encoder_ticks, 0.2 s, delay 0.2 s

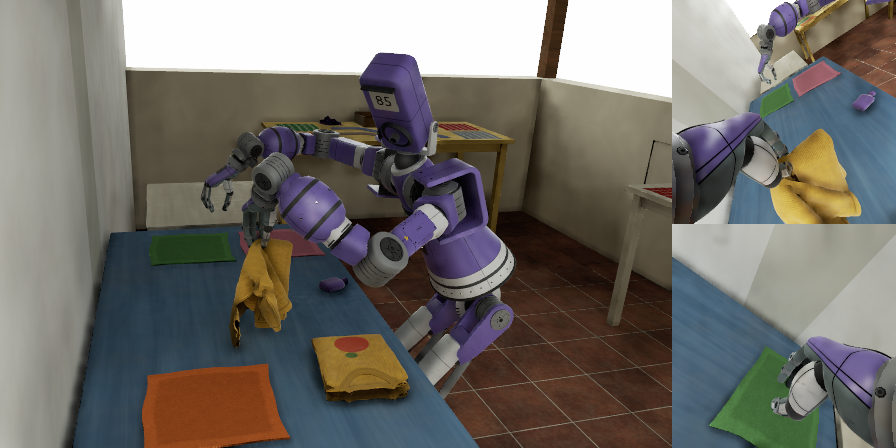R joints 126 70 -92 96 -106 61 -149, 583 -362 968, 0 0 -100, 100 -1 0, 24, tips 15 28 124, 21 66 126, 4 66 125, -13 67 122. L joints 102 43 -38 88 97 -100 -36, 530 185 1050, 0 0 -100, -18 98 0, 0, tips 17 -44 121, 20 -59 125, 3 -58 125, -13 -52 122. Torso joints 370. Base. Camera 746 1501 1560, -27 -91 -32, -96 27 5
3487,2848,1004,3146,847,2740,351,24,15,28,124,21,66,126,4,66,125,-13,67,122,3210,2533,1621,3045,3156,914,1636,0,17,-44,121,20,-59,125,3,-58,125,-13,-52,122,370,0,0,2048

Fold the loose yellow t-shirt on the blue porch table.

3487,2848,1004,3146,846,2740,351,24,15,27,124,21,66,125,4,66,126,-13,67,122,3237,2551,1632,3047,3156,897,1680,0,19,-63,112,20,-42,119,4,-49,121,-13,-53,122,370,0,0,2048
